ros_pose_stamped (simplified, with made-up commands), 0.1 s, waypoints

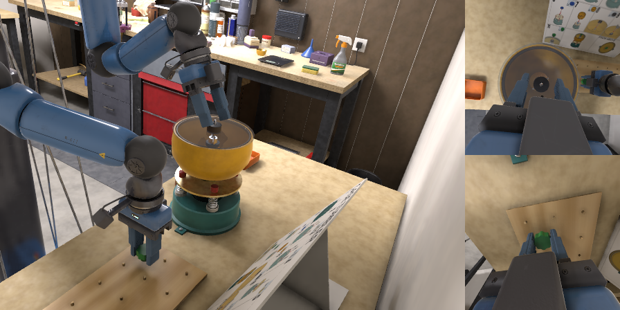R 529 -61 41, 1 0 -100, 100 0 1, 32. L 519 174 268, 50 -5 -86, -9 -100 0, 54. Camera 904 -464 572, -40 79 -47, 85 51 12
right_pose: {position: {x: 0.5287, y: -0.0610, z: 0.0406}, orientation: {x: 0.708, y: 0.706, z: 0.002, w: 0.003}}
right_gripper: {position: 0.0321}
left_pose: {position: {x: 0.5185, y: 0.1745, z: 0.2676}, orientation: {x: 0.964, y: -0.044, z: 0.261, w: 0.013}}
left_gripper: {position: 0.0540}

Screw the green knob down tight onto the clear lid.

right_pose: {position: {x: 0.5441, y: -0.0285, z: 0.1306}, orientation: {x: 0.628, y: 0.777, z: 0.040, w: 0.023}}
right_gripper: {position: 0.0002}
left_pose: {position: {x: 0.5220, y: 0.1881, z: 0.2976}, orientation: {x: 0.965, y: -0.043, z: 0.258, w: 0.011}}
left_gripper: {position: 0.0700}
